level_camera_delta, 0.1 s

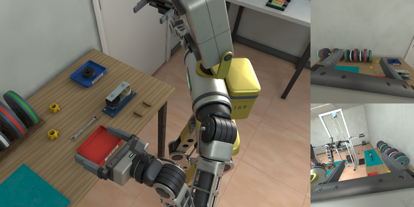R -25 531 860, -58 7 -81, -81 -1 58, 110. L -150 569 333, -87 7 49, 50 24 83, 110. Base. Camera 1069, 0 77 63, 100 0 0

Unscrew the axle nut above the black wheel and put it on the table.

R500500500499500500500 L500500500 B500500500
